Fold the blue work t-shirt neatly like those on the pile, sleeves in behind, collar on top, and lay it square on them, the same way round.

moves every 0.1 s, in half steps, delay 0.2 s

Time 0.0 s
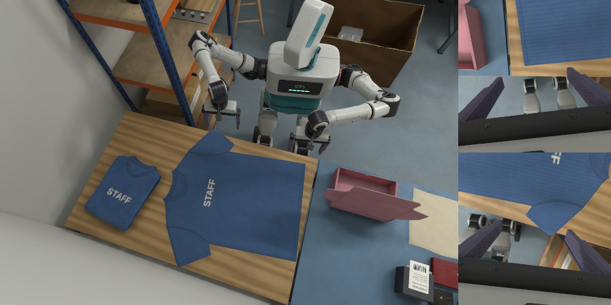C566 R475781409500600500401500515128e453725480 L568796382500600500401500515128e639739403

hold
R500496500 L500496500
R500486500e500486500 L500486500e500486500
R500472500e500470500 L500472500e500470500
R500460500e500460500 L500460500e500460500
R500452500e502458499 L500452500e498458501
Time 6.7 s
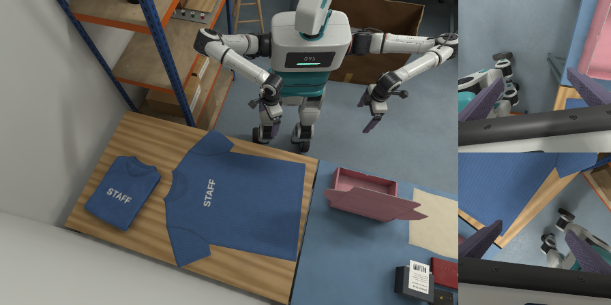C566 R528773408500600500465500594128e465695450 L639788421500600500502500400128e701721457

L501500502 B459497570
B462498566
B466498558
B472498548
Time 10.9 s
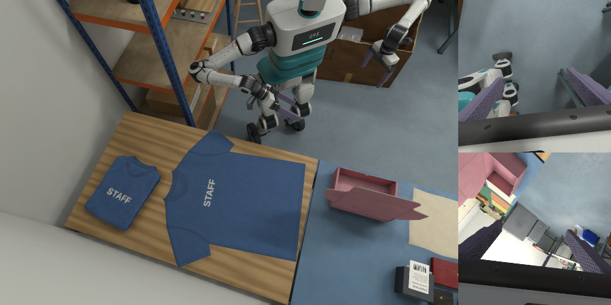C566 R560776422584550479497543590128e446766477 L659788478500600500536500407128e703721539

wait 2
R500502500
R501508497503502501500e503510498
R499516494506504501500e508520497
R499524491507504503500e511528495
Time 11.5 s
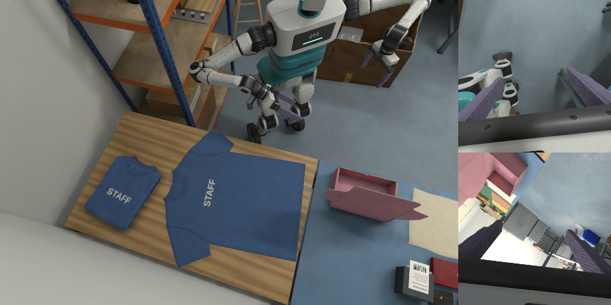C566 R560776422584550479497543590128e446766477 L659788478500600500536500407128e703721539

R504534491505506504500e519534493
R510540489508506505500e523540488
R517546489509506506500e531546481
R524550490510506508500e538548474
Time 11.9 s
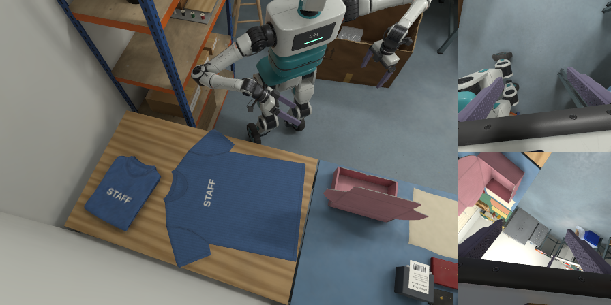C566 R561782421582553479500538592128e448772476 L659788478500600500536500407128e703721539

R534550493511506510500e546548469
R543548497507504512500e554546462
R552544500506502513500e559542454
R559538501504500514500e564536448
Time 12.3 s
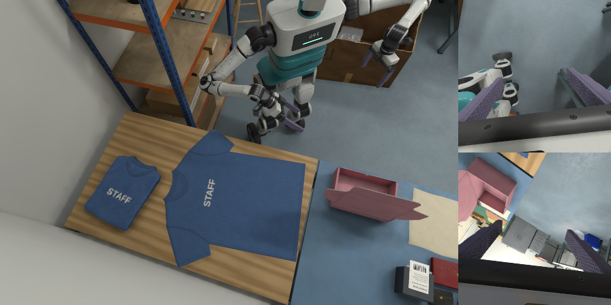C566 R568793419577560480501531595128e457783471 L659788478500600500536500407128e703721539

R563530503500500514500e568526446
R564524505495500515500e569518448
R560516505493500516500e569510448
R557510505491500515500e565502450
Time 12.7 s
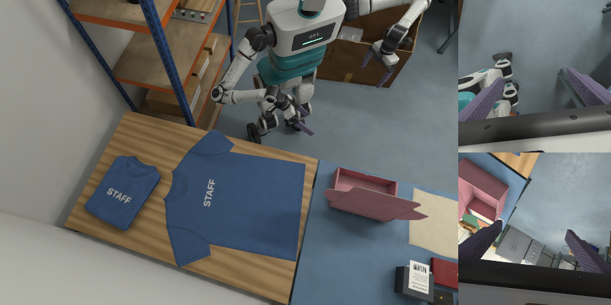C566 R581801419570568480498530595128e471791460 L659788478500600500536500407128e703721539

R552504503490500514500e560496456
R543500504489500512500e552492463
R534498502489500509500e542490469
R526496500490500506500e532490475
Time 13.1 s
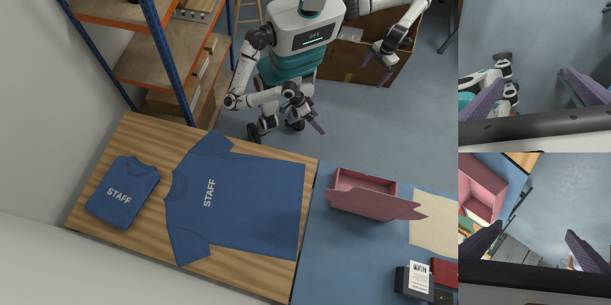C566 R593803420562574475494536593128e486792449 L659788478500600500536500407128e703721539

R517496501493500504500e523492483
R508498502497500502500
R503500501
hold
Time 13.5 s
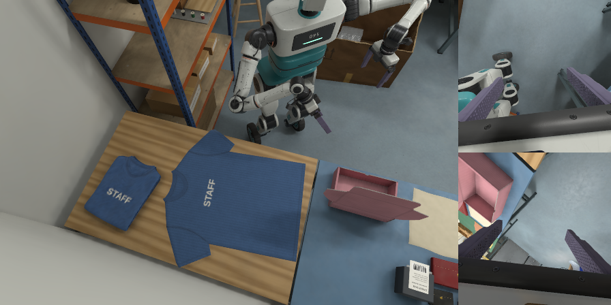C566 R598803420559575470493542590128e493790443 L659788478500600500536500407128e703721539

hold
hold
Re514518510
R500498500e534544528
Re547558541
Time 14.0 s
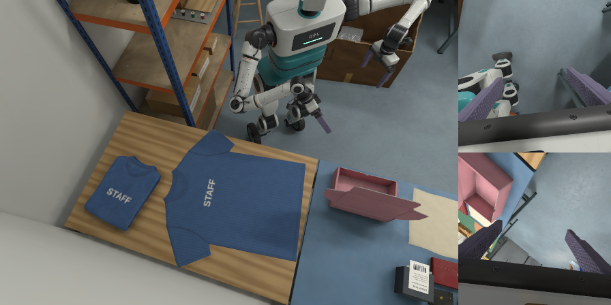C566 R598802420559575470493542590128e494790443 L659788478500600500536500407128e703721539

Re553556547
Re557552549
Re562546551
Re566540553
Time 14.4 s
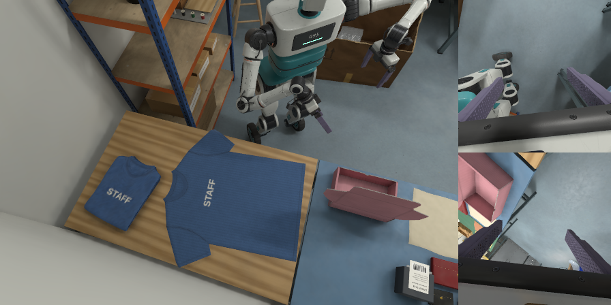C566 R598802420559575470492542590128e503801451 L659788478500600500536500407128e703721539

Re569534554
Re572528554
R500502500e558518544
Re530506521
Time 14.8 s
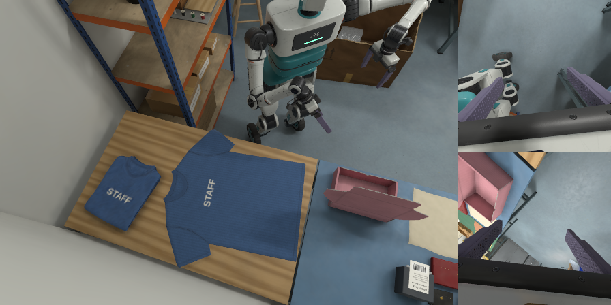C566 R598802420559575470492542590128e517810463 L659788478500600500536500407128e703721539

hold
hold
hold
B500500498
B500500493
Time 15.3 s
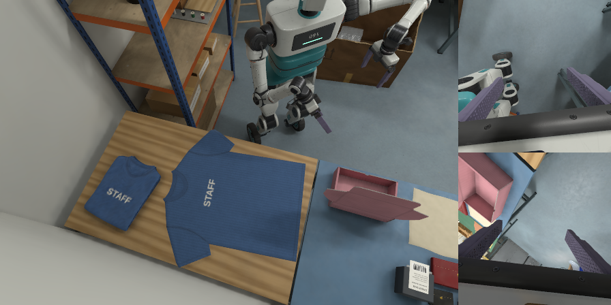C566 R598803420559575470492542590128e524812469 L659788478500600500536500407128e703721539

B500500486
B500500478
L499500498 B500500471
B500500465
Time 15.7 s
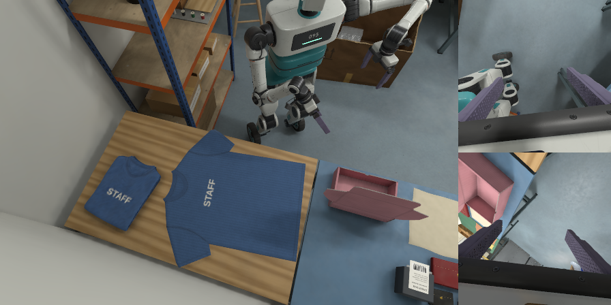C566 R596802420558575469495542591128e523812470 L658788476500600500534500406128e703721536

R497500499 B500500459
B500500453
B500500447
B500500441
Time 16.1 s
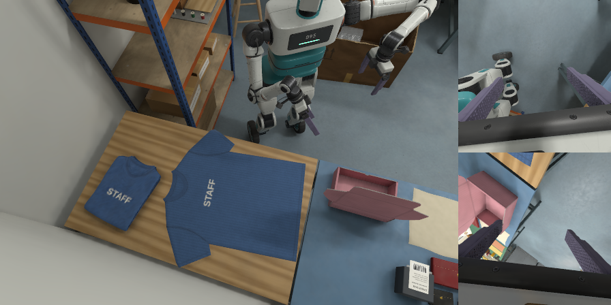C566 R584802417554575463504542591128e516812475 L651788467500600500524500403128e703721522

B500500436
B500500432
L499500498 B500500429
B500500426
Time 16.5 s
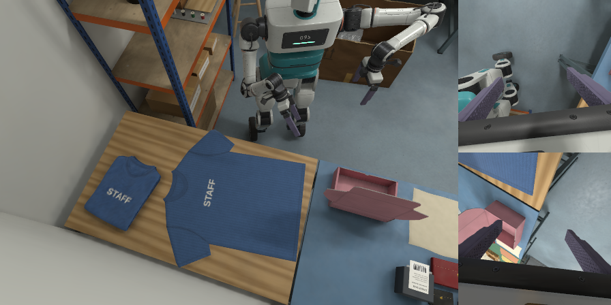C566 R563802416547575453520542588128e507812485 L638788453500600500506500400128e698721498

B500500423
B500500420
B500500418
R498500501 B500500418
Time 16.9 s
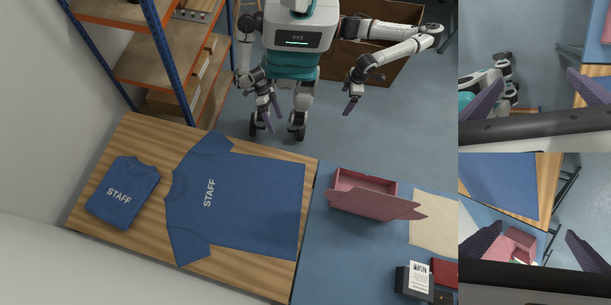C566 R536802420535575444540542581128e497812500 L618788439500600500484500401128e687721469

B500500418
R500500500 B500500418
B500500419
B500500421
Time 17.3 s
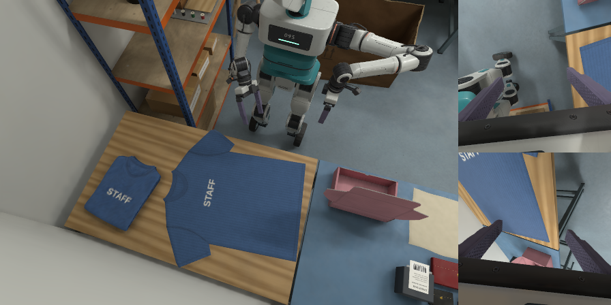C566 R509802432520575437559542569128e491812519 L592788429500600500459500409128e666720441

B500500423
B500500425
B500500429
B500500433
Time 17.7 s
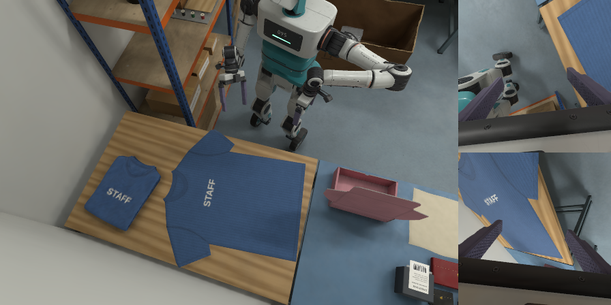C566 R486802450504575434574542552128e490812538 L566788426500600500438500421128e641720419

B500500438
B500500442
B500500447
R502500499 B500500453
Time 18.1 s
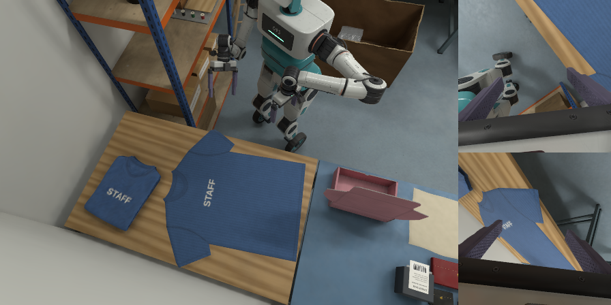C566 R470802468490575435583542536128e493812554 L544788429500600500423500436128e615720406

B500500460
L503500501 B500500466
B500500473
B500500480
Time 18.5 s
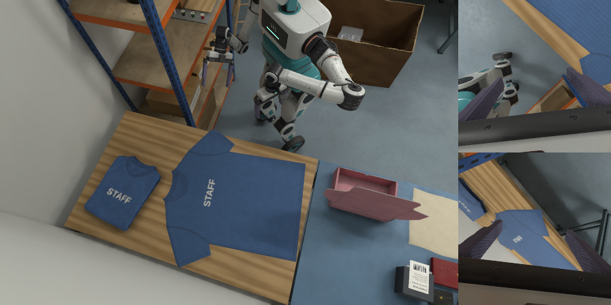C566 R462802483481575437588542523128e497812565 L529788434500600500415500448128e596720401

R499500498 B500500487
R501500497 L502500499 B500500493
B503500502
B510500514
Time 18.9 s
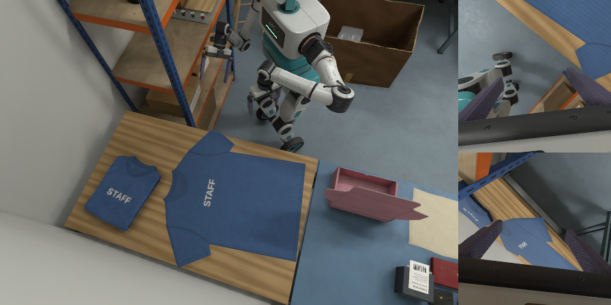C566 R459802490476575438589542517128e499812570 L522788437500600500411500454128e588721399

B518501526
L498502497 B527501538
B534501548
R499502498 B541502557
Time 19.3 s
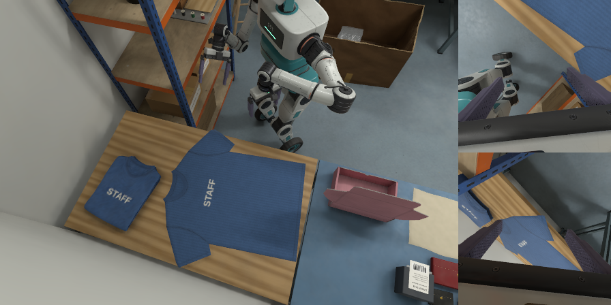C566 R458802486478575438588542519128e494812565 L523788434500600500412500452128e589721398

R501500497 B546503564
L501500497 B550503570
R501500497 L502500499 B552504574
B553504575
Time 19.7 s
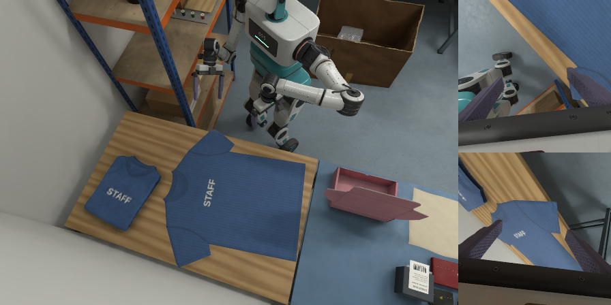C566 R452802457490575435584542535128e475812543 L526788418500600500423500436128e597721395

B553504574
B551503572
B548503568
B543503561
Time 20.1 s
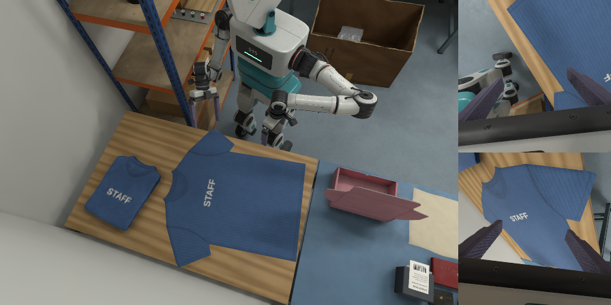C566 R452802424503575434575542551128e455812508 L533788401500600500437500422128e609721392

B537502553
B530501544
R499500503 B523501533
L498500501 B515500521
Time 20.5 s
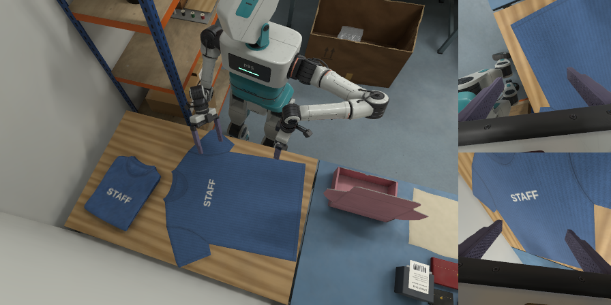C566 R460803389517575436562542567128e446812477 L544789384500600500456500410128e618721392

R499498503
R498498504 B501500502
L499498503
B502500503
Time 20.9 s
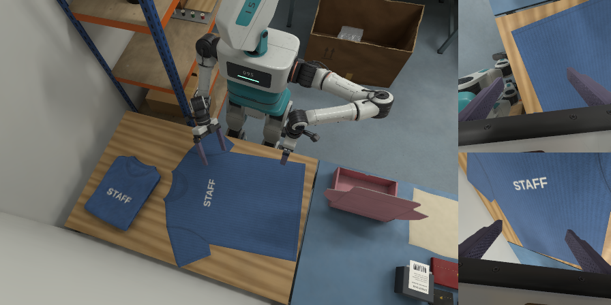C566 R464803378522575438557542571128e444812465 L548789379500600500462500407128e622721393

B504500505
B505500506
B505500507
B506500508
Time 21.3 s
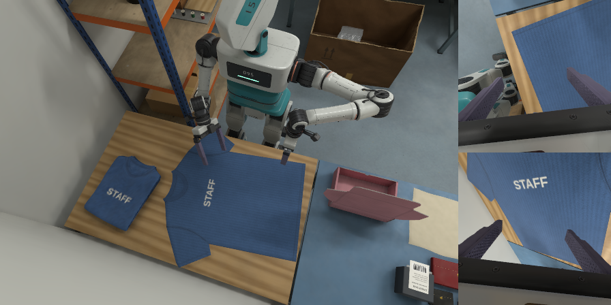C566 R465802378522575438556542571128e443812464 L548788379500600500463500407128e622721393

B507500509
B507500510
B507500511
B508500512
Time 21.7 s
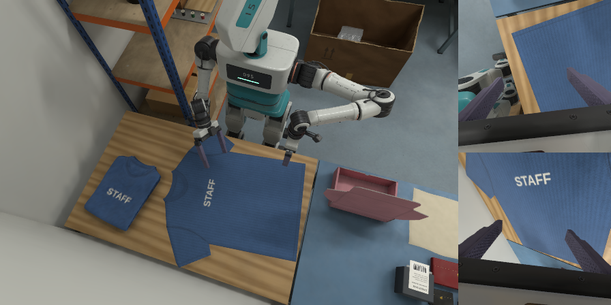C566 R466802374524575438555542572128e443812460 L550788377500600500465500406128e623721393

B509500512
R499500498 B510500513
B510500514
B510500514
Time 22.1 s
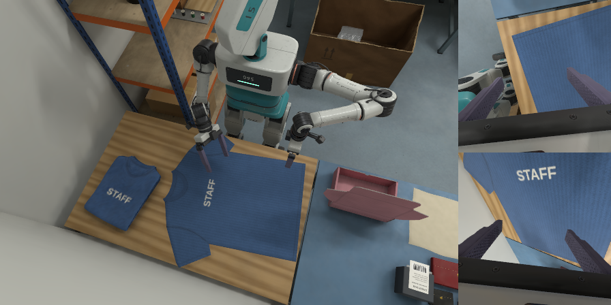C566 R469802369526575439552542574128e442812454 L552788375500600500468500405128e625721394

B510500514
B510500515
B511501515
B511501515
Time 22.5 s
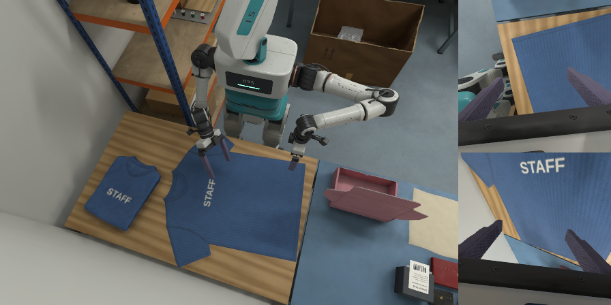C566 R472802363528575440549542576128e442812446 L555788372500600500473500404128e627721394

B511500515
B510500515
B510500514
B509500513
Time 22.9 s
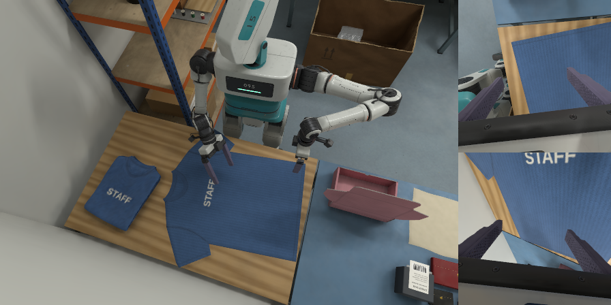C566 R476802356531575442545542579128e442812438 L558789369500600500477500403128e629721395

B509500513
B509500513
B509500512
B508500511
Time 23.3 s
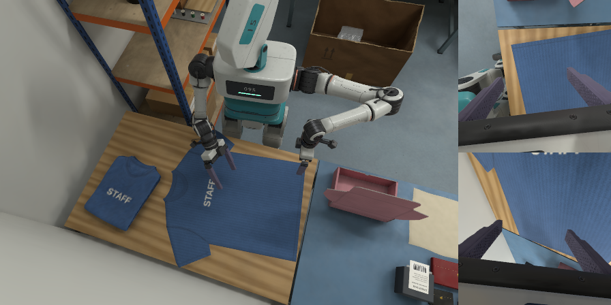C566 R480802351534575443542542580128e442812431 L561788367500600500481500402128e631721396

B507500510
B506500509
B505500508
B505500507
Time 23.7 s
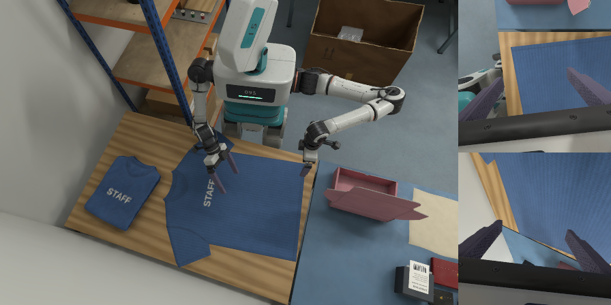C566 R483802346536575444539542582128e443812425 L564788366500600500485500401128e633721396

B504500505
B503500504
B502500503
hold
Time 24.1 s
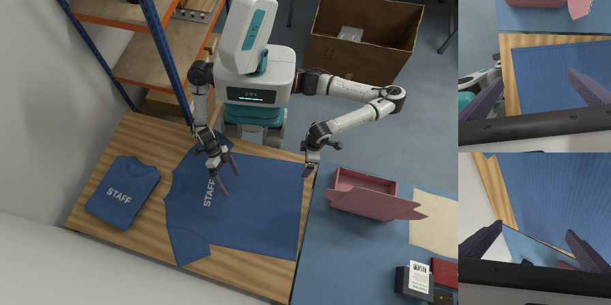C566 R485802343537575445537542583128e443812422 L566788365500600500487500401128e634721397

hold
hold
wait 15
R490504506504500502497e477496498 L500508500500500500497
R477508512508498505492e455490493 L502516499500500500492
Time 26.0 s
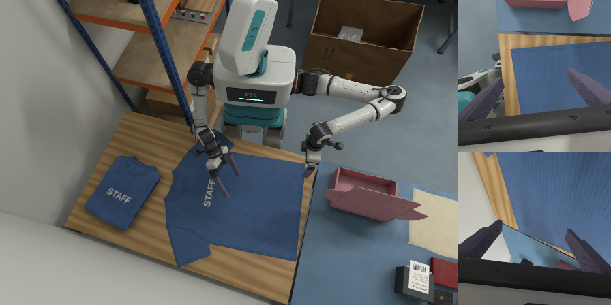C566 R485802343537575445537542583128e443812421 L566788364500600500487500401128e634721397

R467510516509498506500e446488493 L501522497
R464512518510498508495e445486494 L501524497500502500487
R463514521511498510500e441482497 L502526496
R460516523512498509494e441478499 L502528496500502500494
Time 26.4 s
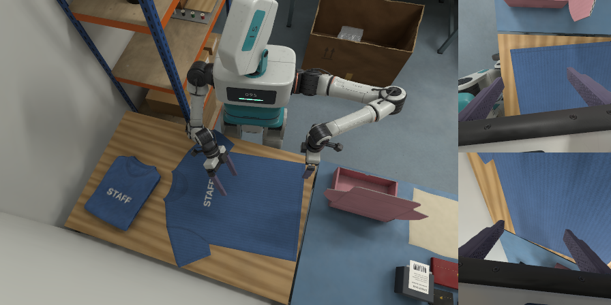C566 R481804345535578449535540585120e435810420 L566792364500600500487500401128e634722396

R455516523512498509500e441476499 L501532497
R452516525514498510494e440474502 L501534497500502500494
R450516526516498511500e436468502 L502534496
R449516527516498511493e429460507 L504534495498500501493
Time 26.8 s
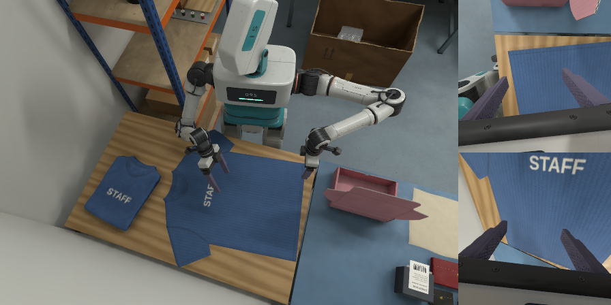C566 R472807350530585456531534589109e422806419 L567798363500600500486500401109e634724395

R447518528516496511500e426456511 L502536496498502501500
R447518528516496511494e430452513 L502536496500502500493
R447518528516498511500e434450515 L502536496
R447516528516498511493e439446515 L502536496500502500494
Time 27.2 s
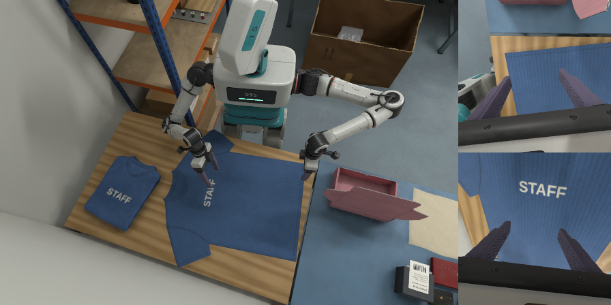C566 R461811356523592467527526593096e407798421 L567806362500600500485500401096e634726395

R447516528515498512500e444446516 L502538496
R447516528515498512494e450446517 L502536496500500500494
R449516527515498509500e458450516 L501534494
R452514525515498509495e466456514 L502534496498502501495
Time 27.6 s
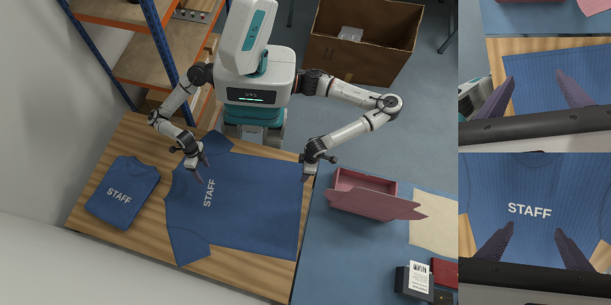C566 R449815362515597479523518596083e394786424 L568814362500600501483501401083e634728393

R454514524514496510500e472460512 L502532496e500518496
R455512523512496509496e475462513 L502528496500502500495
R459512521512498509500e478468514 L501526497
R462510519510500508496e483470511 L501524497499502498497
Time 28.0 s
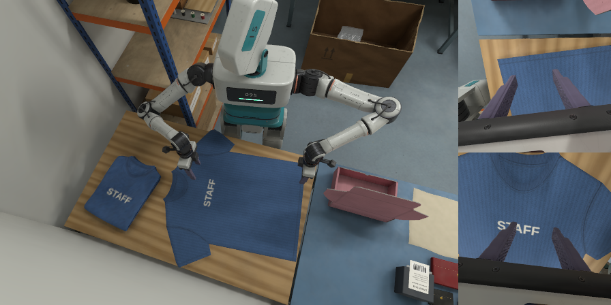C566 R438818368507599490520509598072e386776427 L568822361500600500483500402072e633731391

R468508517509500506500e489478509 L501522497
R473508514509498506500 L502518499e506516501
R485504510 L502510499e508514505
L502504499e504502502
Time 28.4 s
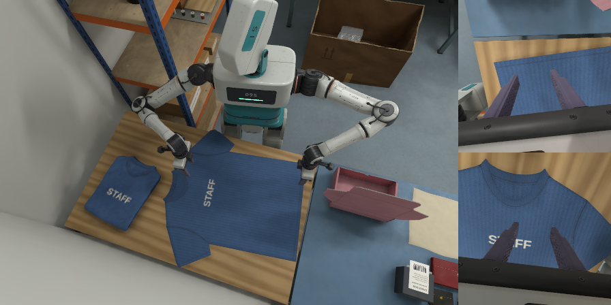C566 R430820372502600498519502598064e382769430 L568827360500600500481500402064e632733389

R500500500
hold
hold
hold
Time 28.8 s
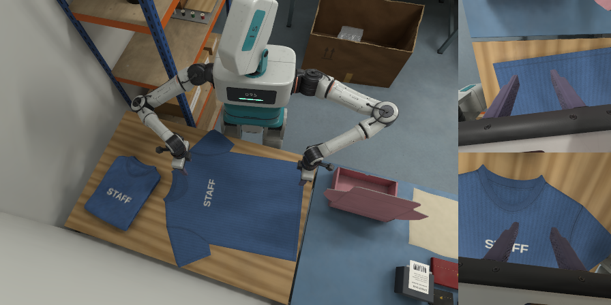C566 R428821373500600500518500598064e381769431 L569828360500600500481500402064e632735389

R495506510 L500506500
R488512522 L500514500
R482518528 L502520499
R483522529 L502524499
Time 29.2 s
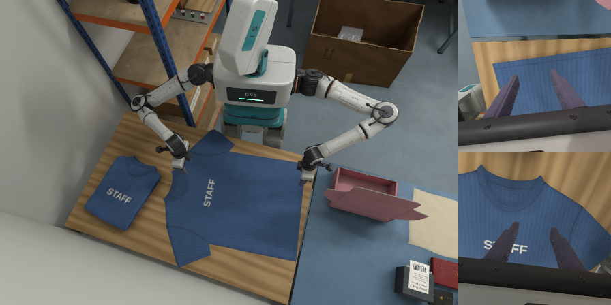C566 R427822374500600500518500598064e381769432 L569829360500600500481500402064e632735389

R482528532500502500500 L502526499
R481532533 L503526501e503520501
R482536532 L502528499e507524503
R486540530 L502530499
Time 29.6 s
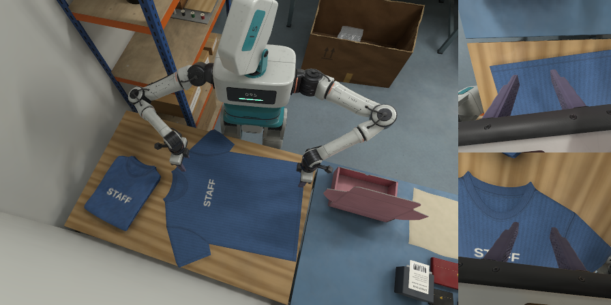C566 R423827381500600500519500598064e378765440 L569835360500600500481500402064e631737388

R485544526 L501528497
R486546523 L502528499501502502500
R488544519 L502526499
R492540517 L502524499
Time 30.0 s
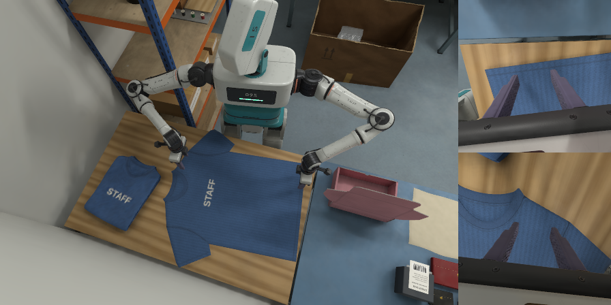C566 R419837387500600500519500598064e376762448 L569841360500600500481500402064e631741387

R496536512500502500500 L502520499
R495532508 L502516499
R498520504
L500502500
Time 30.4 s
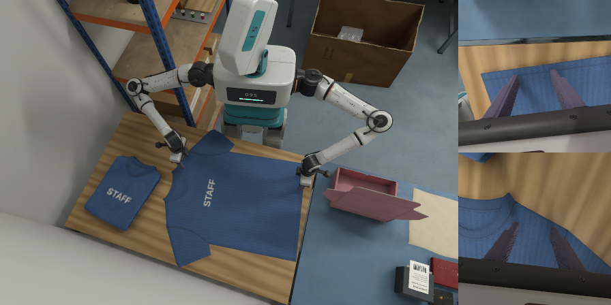C566 R418845391500600500520500598064e376761451 L570846359500600501481501402064e630743386

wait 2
R500500500 L500502500
R500502500 L500504500
R500504500 L500504500
R500506500 L500504500
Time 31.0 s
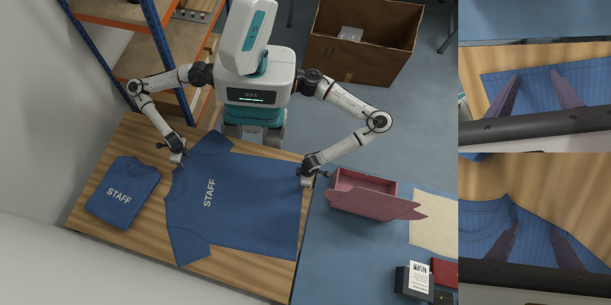C566 R417847391500600500520500598064e376762451 L570847359500600500481500402064e630743386

R500506500 L500506500
R500506500 L500506500
R500504500 L500504500
R501504502 L500504500
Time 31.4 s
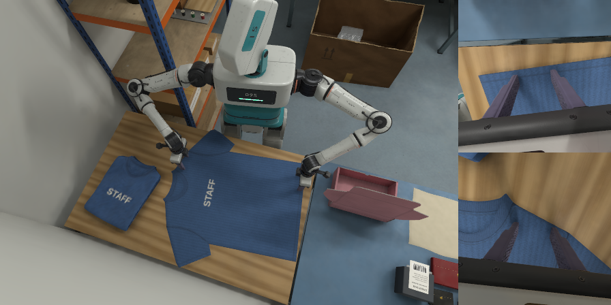C566 R417848391500600500520500598064e376762451 L570848359500600500481500402064e630744386

L500506500
R500502500 L500506500
R500502500 L500506500
R500504500
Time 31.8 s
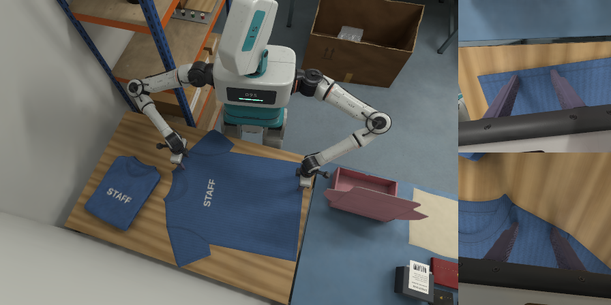C566 R418849391500600500520500598064e376762451 L570849359500600500481500402064e630744386

hold
L500506500500500500500
R500504500
hold
hold
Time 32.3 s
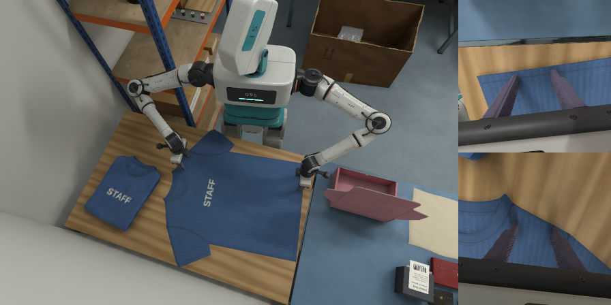C566 R418849391500600500520500598064e376763451 L570849359500600500481500402064e629744386

R500504500502500499493 L500504500500500500493
hold
hold
R500504500500500500504
hold
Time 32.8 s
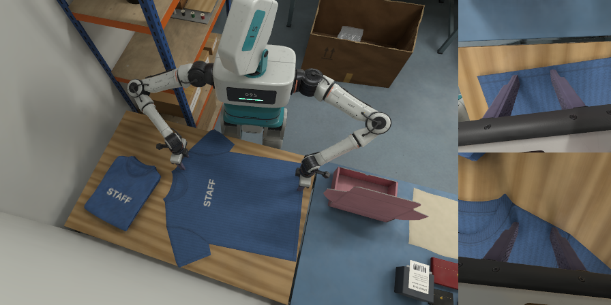C566 R418849391500600500520500598064e376763451 L570849359500600500481500402063e629744385

hold
R498504501501500502493 L501506502500500500493
hold
R498504501502500499493 L501504502
